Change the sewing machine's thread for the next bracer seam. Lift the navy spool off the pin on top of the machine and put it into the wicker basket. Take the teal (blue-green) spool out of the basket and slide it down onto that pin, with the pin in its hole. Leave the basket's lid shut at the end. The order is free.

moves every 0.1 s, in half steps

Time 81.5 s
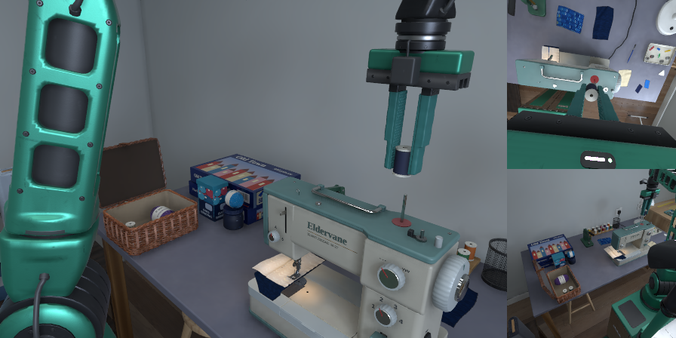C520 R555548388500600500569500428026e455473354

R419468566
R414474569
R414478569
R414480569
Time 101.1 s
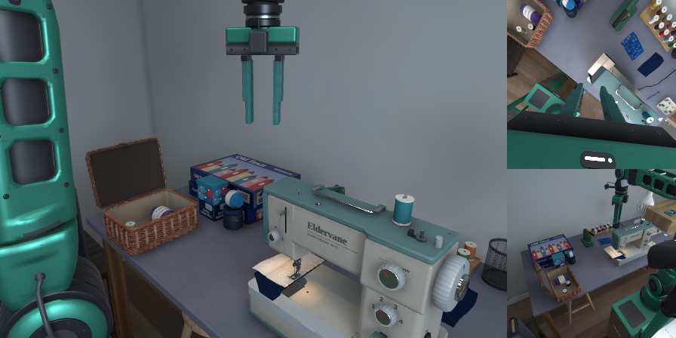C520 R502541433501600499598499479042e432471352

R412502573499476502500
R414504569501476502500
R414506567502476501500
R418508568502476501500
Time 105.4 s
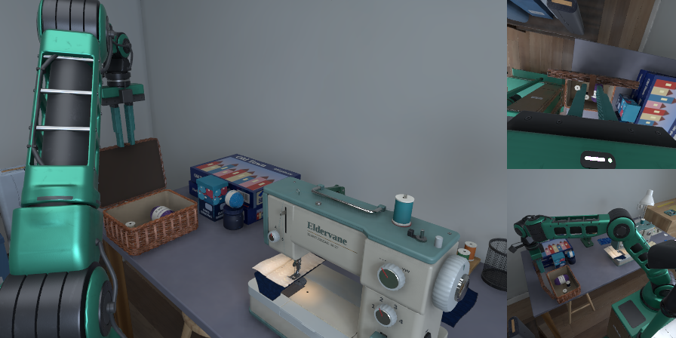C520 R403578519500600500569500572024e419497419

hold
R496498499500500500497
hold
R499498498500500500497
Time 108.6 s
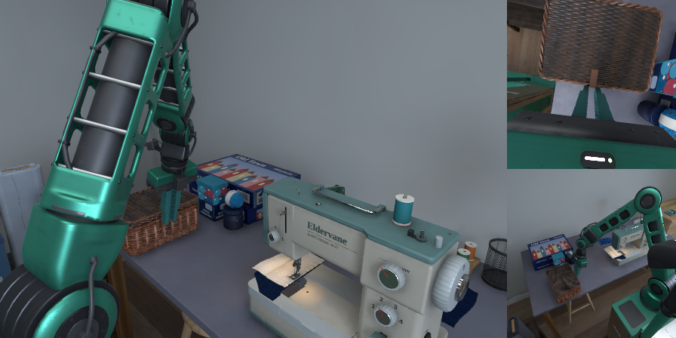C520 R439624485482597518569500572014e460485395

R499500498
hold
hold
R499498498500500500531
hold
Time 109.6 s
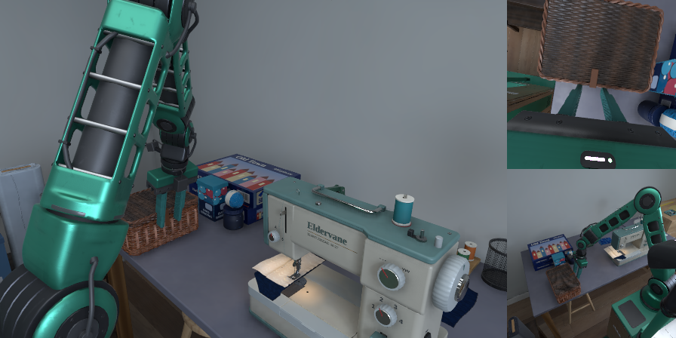C520 R439624485481597518569500572045e460485395

R507476492
R512456487
R515436484
R516418480
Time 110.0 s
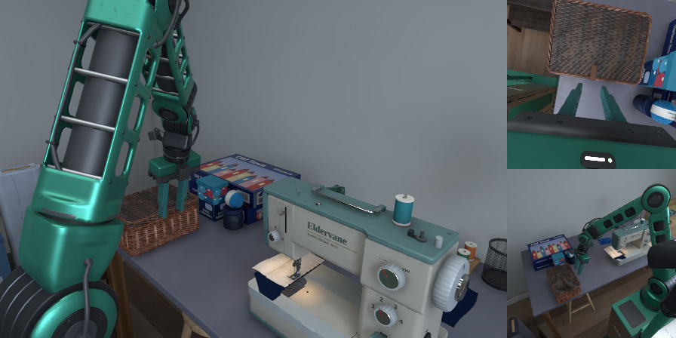C520 R442614482482597518569500572045e457481388

R516408480
R515408484
R512412487
R508428488
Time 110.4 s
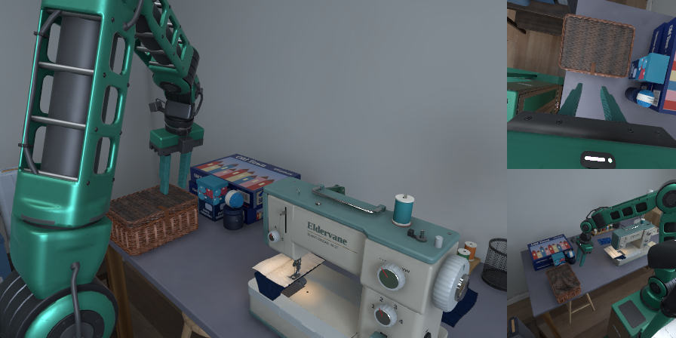C520 R446595479482597518569500572045e450476375

R507448492
R502470494
R501486498
hold
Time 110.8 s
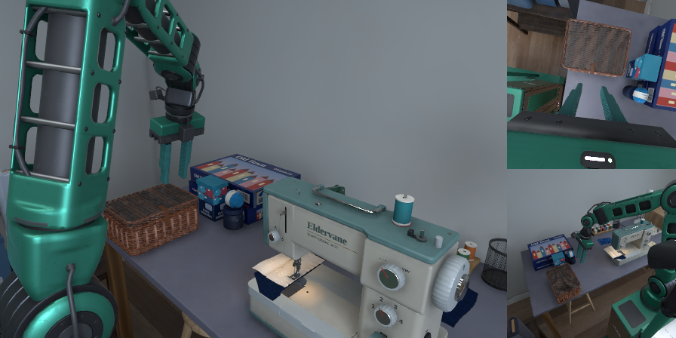C520 R446589478482597518569500572045e447474371

hold
hold
hold
hold
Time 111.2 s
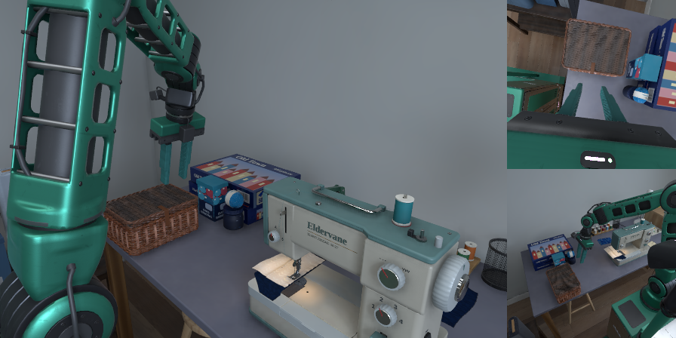C520 R446590478482597518569500572045e448474371

hold
hold
hold
hold
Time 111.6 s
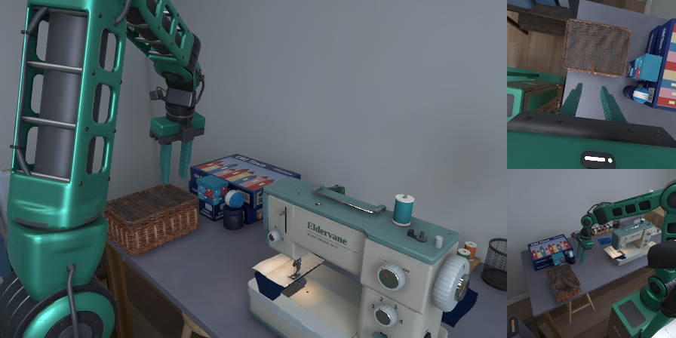C520 R446590478482597518569500572045e448474371

done
